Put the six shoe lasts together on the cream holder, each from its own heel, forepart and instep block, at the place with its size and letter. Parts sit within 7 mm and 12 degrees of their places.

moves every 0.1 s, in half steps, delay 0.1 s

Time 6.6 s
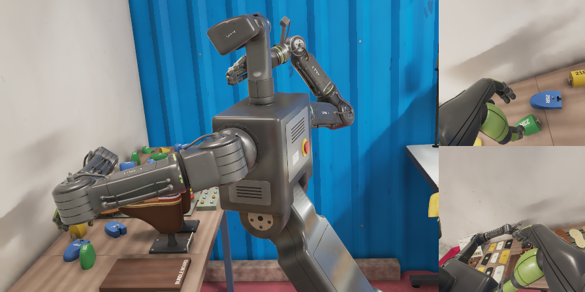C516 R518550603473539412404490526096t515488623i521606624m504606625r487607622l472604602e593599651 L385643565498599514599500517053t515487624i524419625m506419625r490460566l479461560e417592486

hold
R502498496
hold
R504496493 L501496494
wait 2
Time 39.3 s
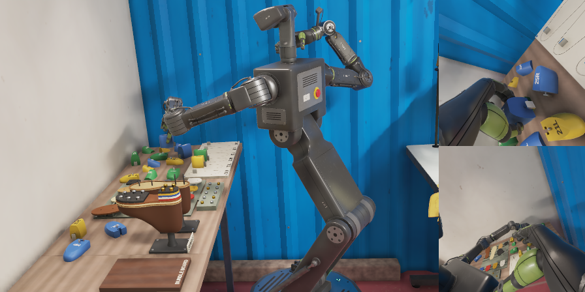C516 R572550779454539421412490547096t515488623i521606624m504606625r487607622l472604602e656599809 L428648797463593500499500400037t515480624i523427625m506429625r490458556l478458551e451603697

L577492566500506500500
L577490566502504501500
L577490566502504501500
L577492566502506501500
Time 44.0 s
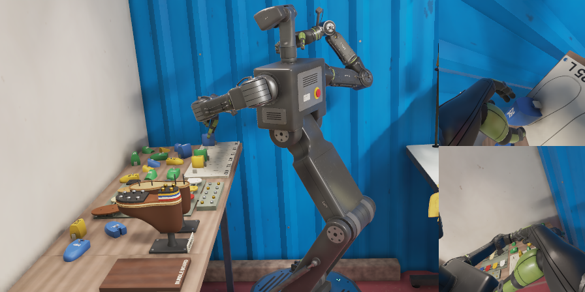C516 R572550779454539421412490547096t515488623i521606624m504606625r487607622l472604602e656599809 L472656837463593505488500401059t515490624i524416625m506416625r490460565l478461559e472602736

L441464430500500491500e440480436
L435482425498500490500
L435490425498502490500
L435494425498500490500
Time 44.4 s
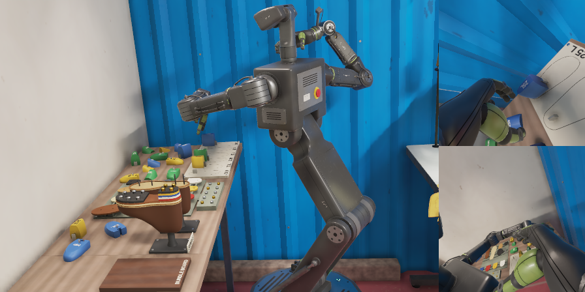C516 R572550779454539421412490547096t515488623i521606624m504606625r487607622l472604602e656599809 L460648823469595504488500401059t515490624i524416625m506416625r490460566l479461559e460598722

L435494425498500490500
L435494425498500490500
L435494425498500490500e475494434
L435498425498502490500e480494438
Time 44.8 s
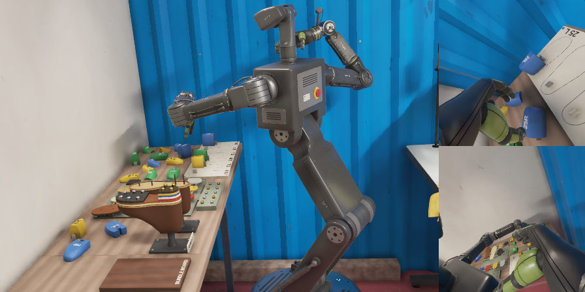C516 R572550779454539421412490547096t515488623i521606624m504606625r487607622l472604602e656599809 L446647806476597503488500401059t515490624i524416625m506416625r490460566l479461559e452598706

L435504425498500490500e485498441
L438518428498500490500
L441534435498500490500
L457546452497500492500
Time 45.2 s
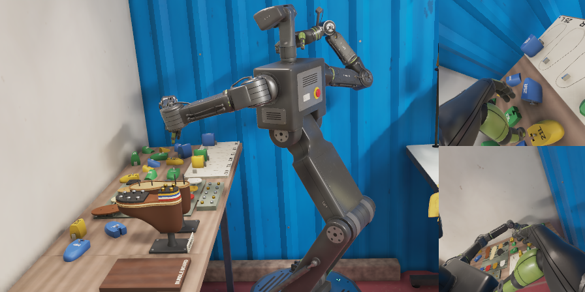C516 R572550779454539421412490547096t515488623i521606624m504606625r487607622l472604602e656599809 L432649791483599502487500401059t515490624i524416625m506416625r490460566l479461559e449598692

L478548473
L493534487
L500514496
L501500498
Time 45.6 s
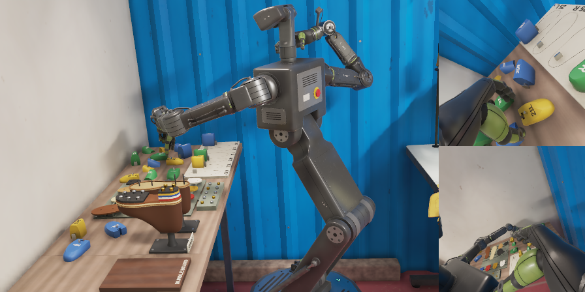C516 R572550779454539421412490547096t515488623i521606624m504606625r487607622l472604602e656599809 L426658784487599501487499401059t515490624i524416625m506416625r490460566l479461559e449603689

hold
hold
L501506498
L501518498503502499500
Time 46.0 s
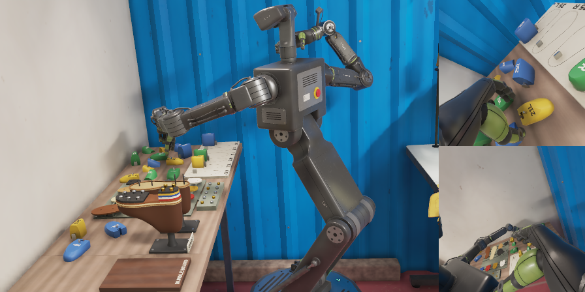C516 R572550779454539421412490547096t515488623i521606624m504606625r487607622l472604602e656599809 L426659784486599501487499401059t515490624i524416625m506416625r490460566l479461559e450603689

L502530496
L500534496
L501536498
L501534498
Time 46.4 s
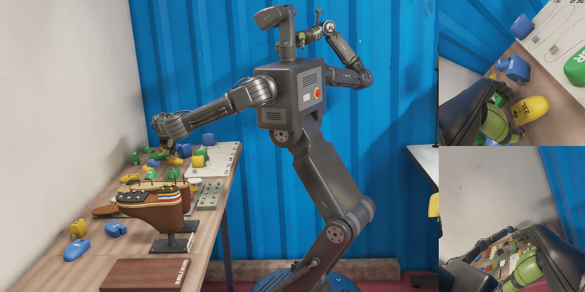C516 R572550779454539421412490547096t515488623i521606624m504606625r487607622l472604602e656599809 L426666784487599502487500401059t515490624i524416625m506416625r490460566l479461559e451606689

L501522498
hold
hold
Lt500498500i500502500m500502500
L499498497t500488500i500512500m500512500
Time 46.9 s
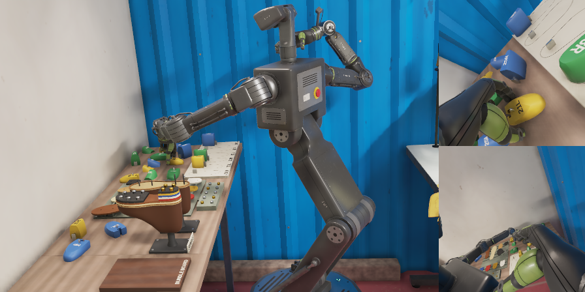C516 R572550779454539421412490547096t515488623i521606624m504606625r487607622l472604602e656599809 L426670784487599502487500401059t515490624i524416625m506416625r490460566l479461559e452609690

Li500512500
L501498498t500489500i500512500m500512500
Lt501500500i500505500m500505500
Lt502486497i499506498m500505498r500500499l500500499
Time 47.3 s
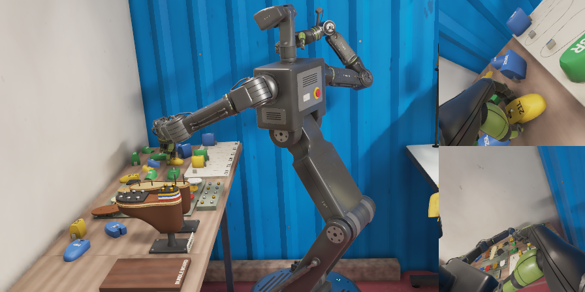C516 R572550779454539421412490547096t515488623i521606624m504606625r487607622l472604602e656599809 L426670784487599502487500401040t514482625i524427626m506428626r490460566l479461559e452609690

Lt503471492i498512497m500509496r500500497l500500497
Lt504463488i498515496m499513495
Lt503466489i498517496m499514495r500500497
Lt503465489i498520495m499517494r500500497l501499498
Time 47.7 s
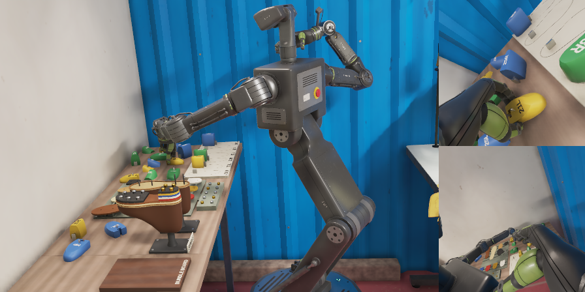C516 R572550779454539421412490547096t515488623i521606624m504606625r487607622l472604602e656599809 L426670784487599502487500401037t515479624i523426625m506428625r490460563l479461557e452609690

Ll501499498
Lr500500497l501499498
Lt503465488l500500498
Lr500499497l500500498
L501478498
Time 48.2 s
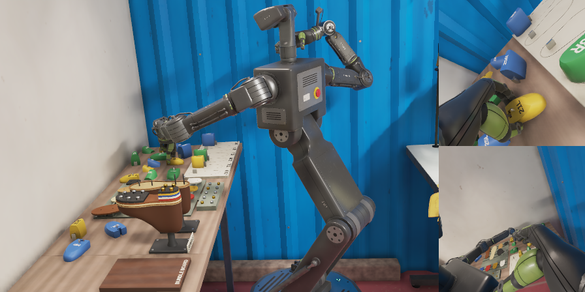C516 R572550779454539421412490547096t515488623i521606624m504606625r487607622l472604602e656599809 L426670784487599502487500401037t515480624i523427625m506429625r490460559l479460554e452609690

L502450496r500499498l500499498e488474492
L509424491e483460480
L525412481
L545418469r499499499l500499499
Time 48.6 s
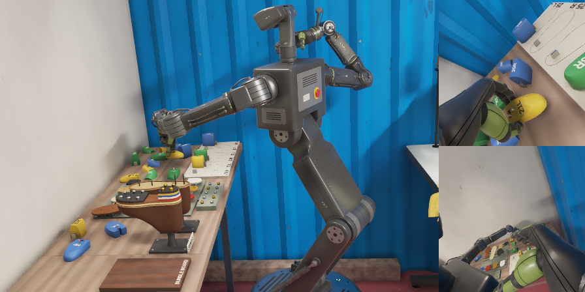C516 R572550779454539421412490547096t515488623i521606624m504606625r487607622l472604602e656599809 L428659783487599502487500401037t514480624i523427625m506429625r490459557l478459552e450604687

L563436455
L575456448498502499500
L582468445
L584478444
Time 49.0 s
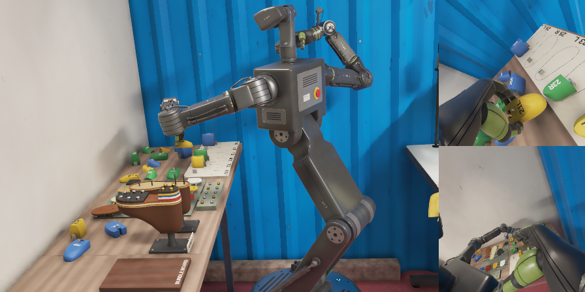C516 R572550779454539421412490547096t515488623i521606624m504606625r487607622l472604602e656599809 L442646774487599502486500401037t514480624i523427625m506429625r490458556l478458551e448598676

L587484443e505488442
L587492443501502498500
L586502445
L576528451
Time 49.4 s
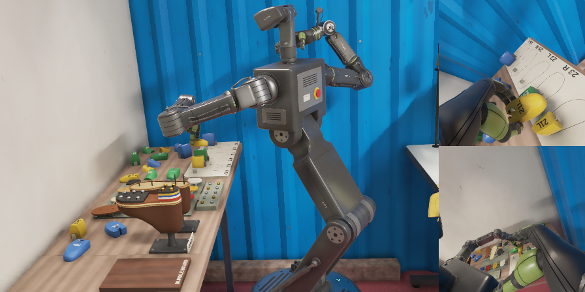C516 R572550779454539421412490547096t515488623i521606624m504606625r487607622l472604602e656599809 L461643762487599503485501401037t514480624i523427625m506429625r490458556l478458551e449596664

L564556458
L541568472
L518562487
L506542496498502499500
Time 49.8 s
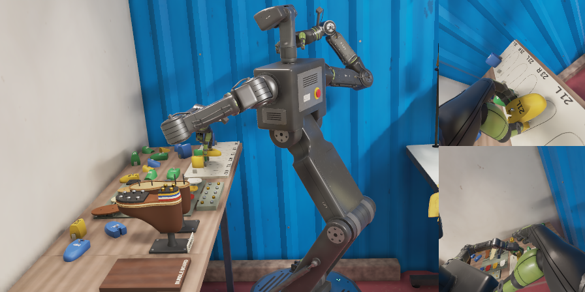C516 R572550779454539421412490547096t515488623i521606624m504606625r487607622l472604602e656599809 L472655754487599503485501401037t514480624i523427625m506429625r490458556l478458551e452601657

hold
hold
hold
hold
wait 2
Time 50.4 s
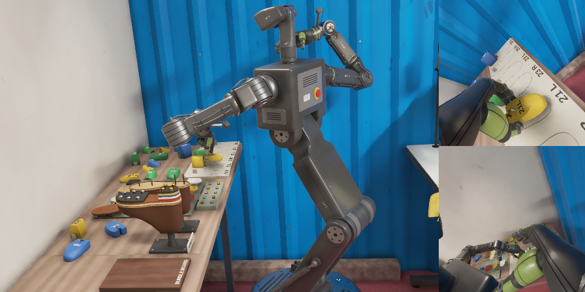C516 R572550779454539421412490547096t515488623i521606624m504606625r487607622l472604602e656599809 L473659754488599502484500401037t514480624i523427625m506429625r490458556l478458551e453604657

L498500499
hold
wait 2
L498502499
L494504499501498498500
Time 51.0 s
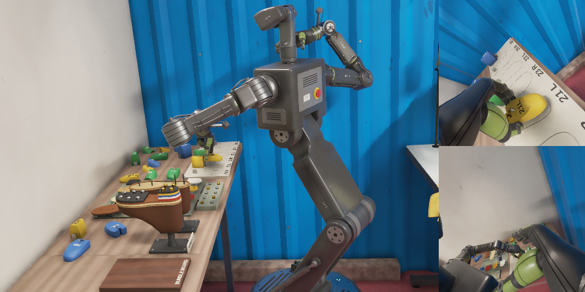C516 R572550779454539421412490547096t515488623i521606624m504606625r487607622l472604602e656599809 L473659754488599502484500401037t514480624i523427625m506429625r490458556l478458551e453604657

L492506498502498496500
L492508498502498496500
L494508499
L498508499
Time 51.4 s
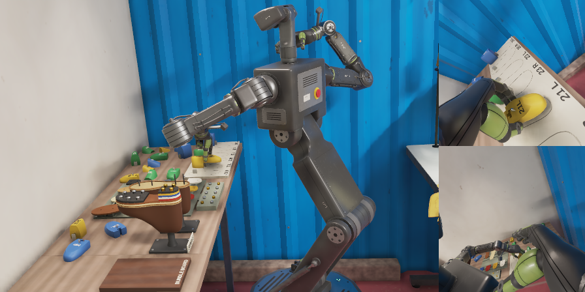C516 R572550779454539421412490547096t515488623i521606624m504606625r487607622l472604602e656599809 L471661754490599503486501401037t514480624i523427625m506429625r490458556l478458551e453604656

L500510500
L498512499
L498514499
L498516499t502465488r500499499
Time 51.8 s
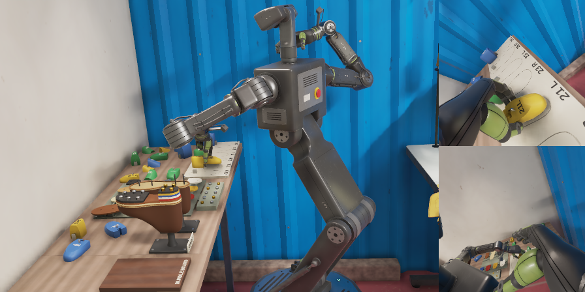C516 R572550779454539421412490547096t515488623i521606624m504606625r487607622l472604602e656599809 L471662754489599503485501401037t514480624i523427625m506429625r490458556l478458551e454605656

L498516499
L496518498
L495518497
L495518497
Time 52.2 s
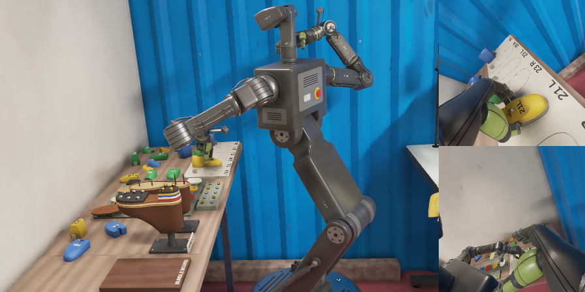C516 R573550779454539421412490547096t515488623i521606624m504606625r487607622l472604602e656599809 L472665754489599503485502401037t514480624i523427625m506429625r490457556l478458551e454606656

L496520498
L496520498
L496520498
L496520498
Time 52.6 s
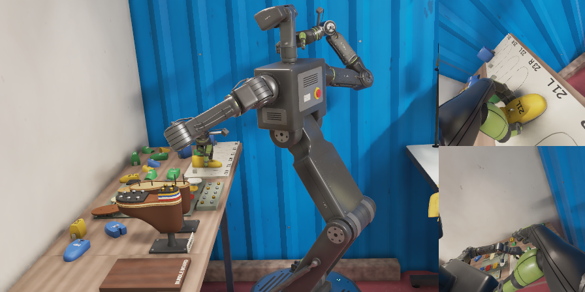C516 R572550779454539421412490547096t515488623i521606624m504606625r487607622l472604602e656599809 L472667754489599503486502401037t514480624i523427625m506429625r490457556l478458551e454607656

L496522498
L497500501500500500500t505465488
L496500498
L496502500
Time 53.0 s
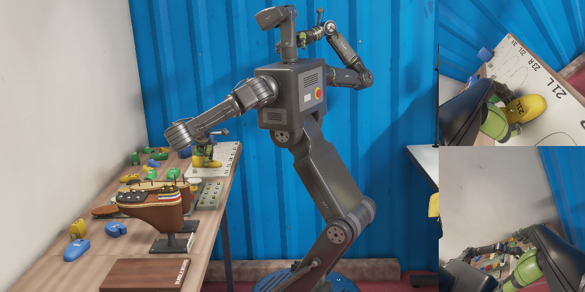C516 R573550779453539421412490547096t515488623i521606624m504606625r487607622l472604602e656599809 L472667754489599503486502401037t514480624i523427625m506429625r490457556l478458551e454607657

hold
hold
hold
L497500496t503468491i499517496m500515495
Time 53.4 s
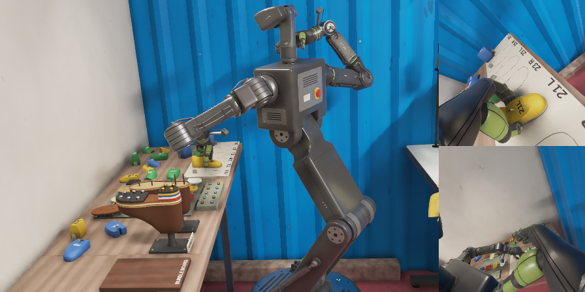C516 R572550779454539421412490547096t515488623i521606624m504606625r487607622l472604602e656599809 L472667754489599503485502401037t514480624i523427625m506429625r490457556l478458551e455607656

Lt501485497i500508499m500507498
Lt500501500i500499500m500499500
L498494499t500502500i499497500m500498500
L496472498t500504500i499496500m500496500
L495450497500502500500t500512500i500488500m500487500r500501502l500501501
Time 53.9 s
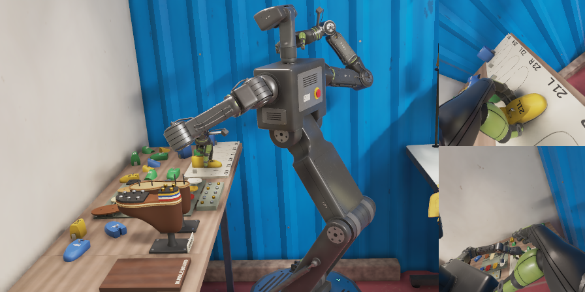C516 R572550779454539421412490547096t515488623i521606624m504606625r487607622l472604602e656599809 L471666754489599503486502401042t514482624i523424625m506426625r490457556l478458551e455607656

L488448494500510500500i500490500m500488500r500502506l501502505
L479458492502520501500t501507500i501494500m500492500r500501504l500502504
L478472491504530502500t501501500r500502504l501502505
L479486492504534504500r500501505l501501504
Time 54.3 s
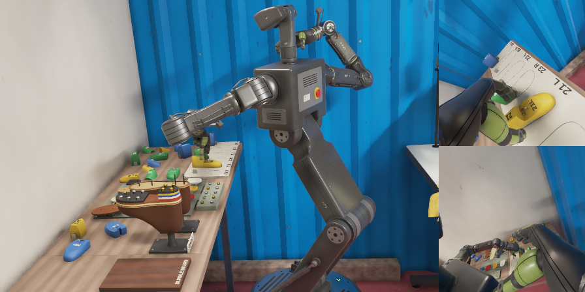C516 R572550779454539421412490547096t515488623i521606624m504606625r487607622l472604602e656599809 L468656753489599505475502403063t515493624i524415626m506415625r490459560l478460555e453601654

L481490493504536504500l501501504
L479492492505536503500r500499503l500500502
L477494493505536503500r500500502l500500501
L475494492504536504500r500500501
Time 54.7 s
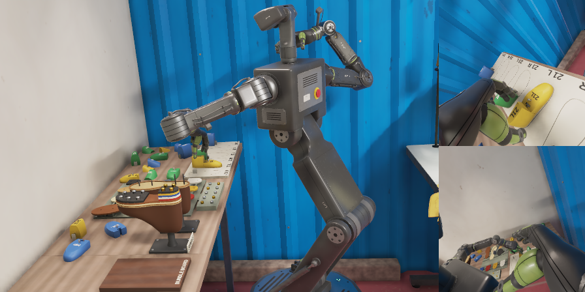C516 R572550779454539421412490547096t515488623i521606624m504606625r487607622l472604602e656599809 L463654752489599512451505413062t515492624i524415626m506415625r490460565l479461559e453598652

L473496491506538505500
L471498490507538504500
L470498489505536503500
L467498490504536504500
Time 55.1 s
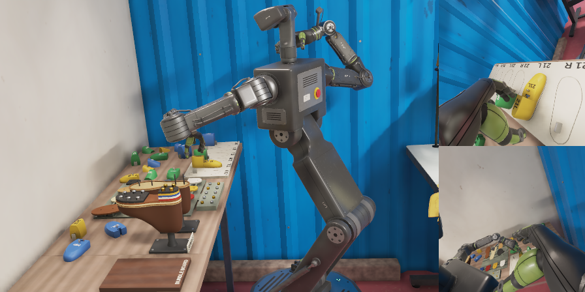C516 R572550779454539421412490547096t515488623i521606624m504606625r487607622l472604602e656599809 L457653750490598520429507430062t515492624i524415626m506415625r490460566l479461559e453598653

L463500488504536504500e493498519
L460504486504536504500
L459504488504536504500
L460504486504536504500
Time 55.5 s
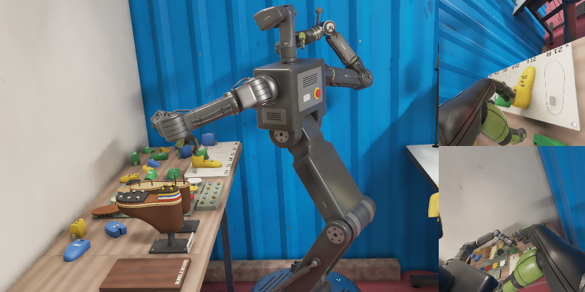C516 R572550779454539421412490547096t515488623i521606624m504606625r487607622l472604602e656599809 L449654748493596526413507452062t515492624i524415626m506415625r490460566l479461559e452598656

L463504488506536505500
L465504489506536505500
L469504491504536504500
L473504491504536504500
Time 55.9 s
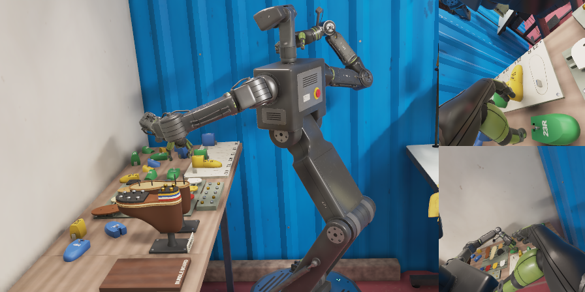C516 R572550779454539421412490547096t515488623i521606624m504606625r487607622l472604602e656599809 L441655746498595531403506478062t515492624i524415626m506415625r490460566l479461559e450600663

L475504492504536504500
L477504493504536504500
L480506495504534504500
L485508495504534504500
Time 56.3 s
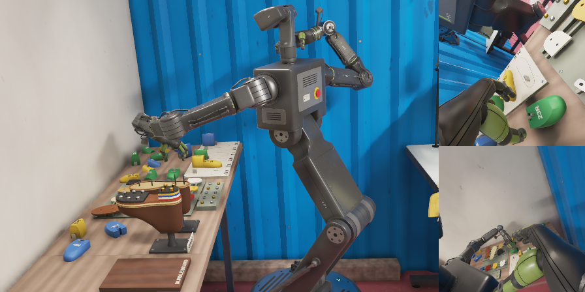C516 R572550779454539421412490547096t515488623i521606624m504606625r487607622l472604602e656599809 L436656744505594535400503505062t515492624i524415626m506415625r490460566l479461559e449601671

L489510495503528504500
L491512495503520504500
L495508497501510503500
hold
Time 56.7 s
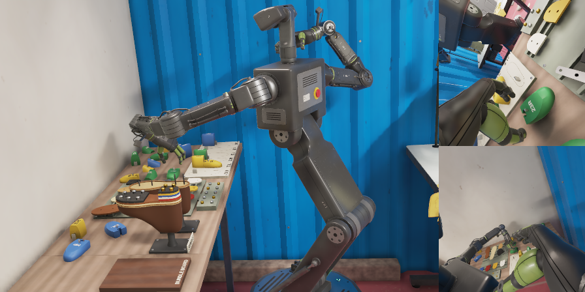C516 R572550779454539421412490547096t515488623i521606624m504606625r487607622l472604602e656599809 L434659744509593536403501524062t515492624i524415626m506415625r490460566l479461559e449601678

hold
L503510499500500500500e499498502
L503522499502502501500
L503530499
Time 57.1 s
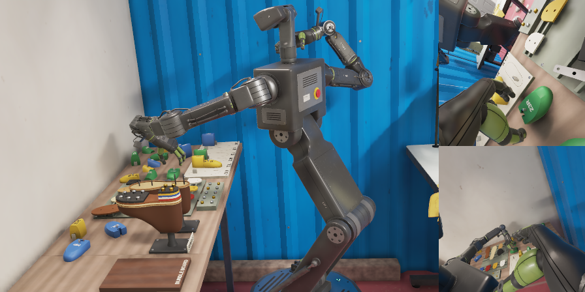C516 R572550779454539421412490547096t515488623i521606624m504606625r487607622l472604602e656599809 L434661744509593535403500524062t515492624i524415626m506415625r490460566l479461559e449601678

L501534498
L500534500
L500530500
L501518498
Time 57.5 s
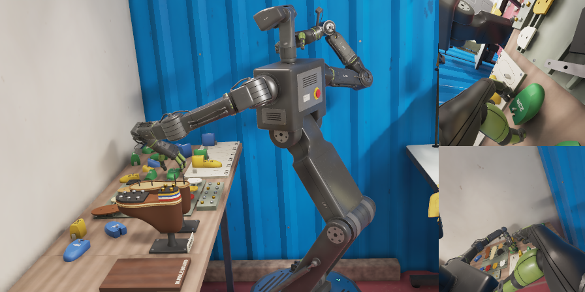C516 R572550779454539421412490547096t515488623i521606624m504606625r487607622l472604602e656599809 L434668744509593536403500525062t515492624i524415626m506415625r490460566l479461559e449604680

hold
hold
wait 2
Lt500494500i500505500m500506500
Lt500488500i500511500m500512500
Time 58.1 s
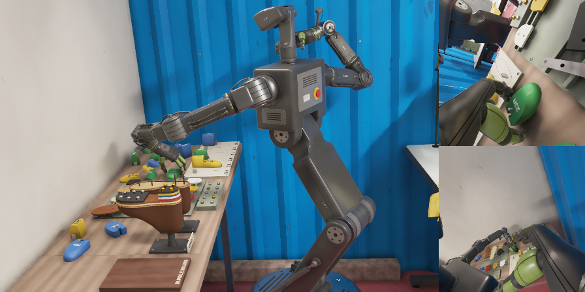C516 R572550779454539421412490547096t515488623i521606624m504606625r487607622l472604602e656599809 L434670744509593536403500525062t515492624i524415626m506415625r490460566l479461559e450605681

Lt500488500i500511500m500512500
Lt500489500i500512500m500512500
Lt500496499i499503499m500501499
Lt501482496i499509498m500505497r500499498l500499498
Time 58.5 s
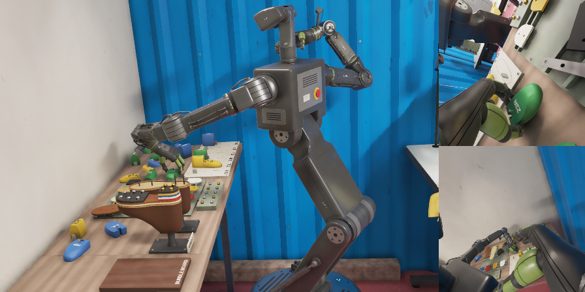C516 R572550779454539421412490547096t515488623i521606624m504606625r487607622l472604602e656599809 L434670744509593536403500525044t515484625i524424626m506427626r490460566l479461559e450605681

Lt503468491i498514496m500511495r500500497l501500497
Lt504465490i498518496m500514495r500500497l501499497
Lt504465489i498521495m500517495r500500497l501499498
Lr500500497l501500498
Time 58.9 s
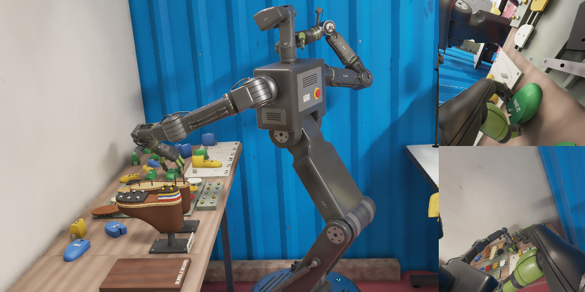C516 R572550779454539421412490547096t515488623i521606624m504606625r487607622l472604602e656599809 L434670744509593536403500525041t515482624i524424625m506427624r490460562l479460556e450605681

Ll500500498
Lm499516495r500500497l500500498
hold
Lr500499497l500499498
hold
L503498499
Lt505465489r500499499l500499499
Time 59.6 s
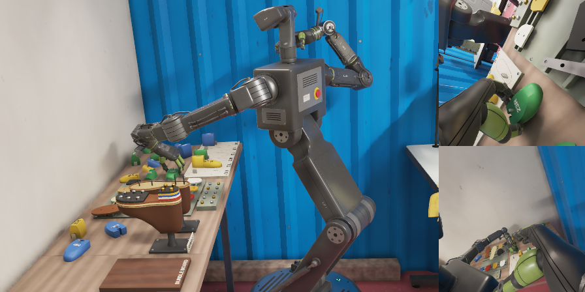C516 R572550779454539421412490547096t515488623i521606624m504606625r487607622l472604602e656599809 L434670744509593536403500525041t515482624i525424625m506427625r490459557l479459552e450605681

hold
hold
L504484500500494500500r499499499l500500499
L508472502500486500500
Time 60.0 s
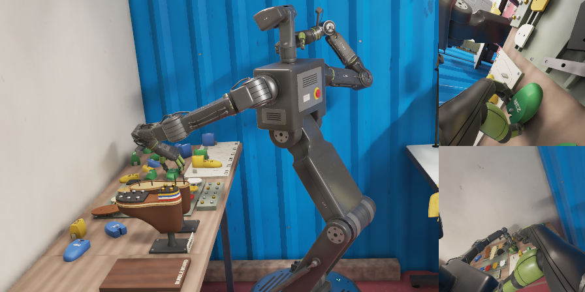C516 R572550779454539421412490547096t515488623i521606624m504606625r487607622l472604602e656599809 L434670744509593536403500524041t516482624i524424625m506427625r490458557l478458551e450605681

L512468504500476500500
L519472507500468500500
L525472513500464500500e501488453
L529468517500462500500
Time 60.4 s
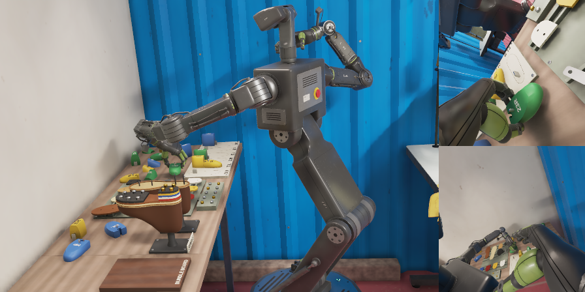C516 R572550779454539421412490547096t515488623i521606624m504606625r487607622l472604602e656599809 L437664746501593537400500505041t516482624i524424625m506427625r489458556l478458551e450604673

L534464522500462500500
L539462524501464498500
L546458528501464498500
L547456531500464500500
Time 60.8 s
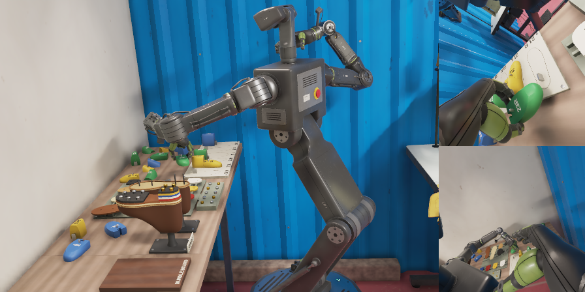C516 R572550779454539421412490547096t515488623i521606624m504606625r487607622l472604602e656599809 L444656751492593535403500477041t516482624i524424625m506427625r489458556l478458551e450601665

L544462529502464501500
L537468525500464500500
L534470522500464500500e498480490
L532472521500462500500
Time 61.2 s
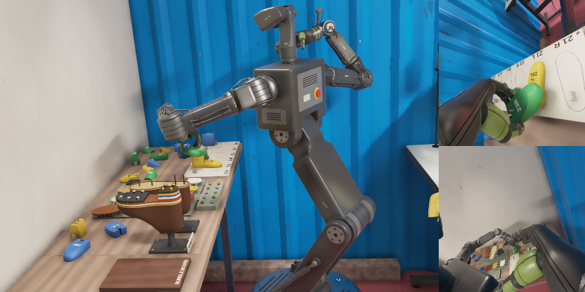C516 R572550779454539421412490547096t515488623i521606624m504606625r487607622l472604602e656599809 L453648758482593531413499452041t516482624i524424625m506427625r489458556l478458551e450599661

L532472521500462500500
L534472522501464498500
L532472521501464498500
L530476520500462500500
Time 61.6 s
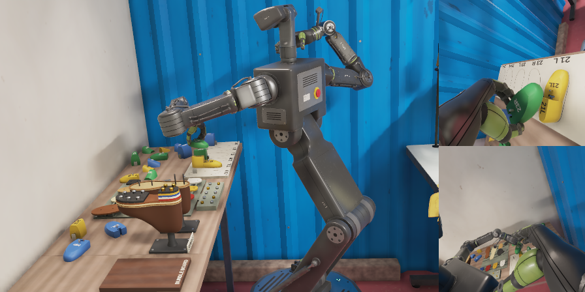C516 R572550779454539421412490547096t515488623i521606624m504606625r487607622l472604602e656599809 L460643762474593525429499430041t516482624i524424625m506427625r489458556l478458551e450595660

L528478521500462500500
L524482519501464498500
L523488516501464498500
L521490515500462500500e494502535
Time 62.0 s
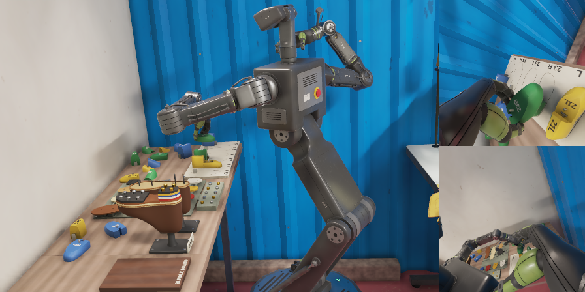C516 R572550779454539421412490547096t515488623i521606624m504606625r487607622l472604602e656599809 L465639766468593517451499413041t516482624i524424625m506427625r489458556l478458551e449594665

L521494515500462500500
L521498515500464500500
L525508517502468501500
L526522520502472501500
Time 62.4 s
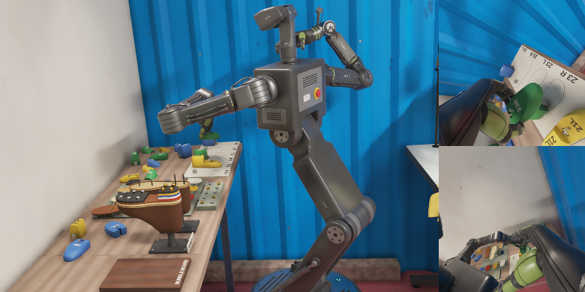C516 R572550779454539421412490547096t515488623i521606624m504606625r487607622l472604602e656599809 L470638770464593507476498403041t516482624i524424625m506427625r489458556l478458551e448596674

L527556518501484498500
L523582516501494498500
L514584507
L506566501
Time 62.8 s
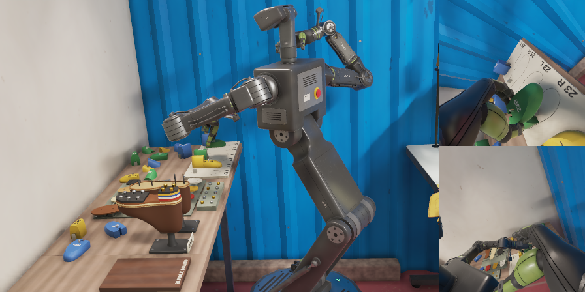C516 R572550779454539421412490547096t515488623i521606624m504606625r487607622l472604602e656599809 L475652774464593504486499401041t516482624i524424625m506427625r489458556l478458551e450605682

L501536498
L501510498
hold
hold
L499498497
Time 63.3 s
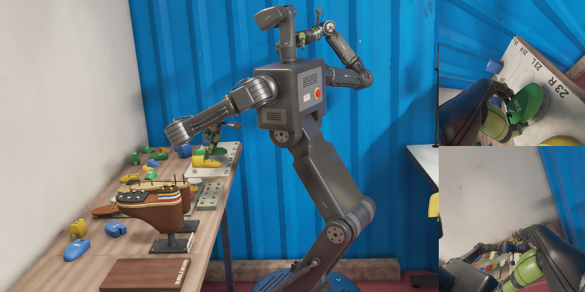C516 R572550779454539421412490547096t515488623i521606624m504606625r487607622l472604602e656599809 L476659774464593504486499401041t516482624i524424625m506427625r489458556l478458551e452611682

hold
L497498496
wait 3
L496500498
L494502499t502465489r500499500
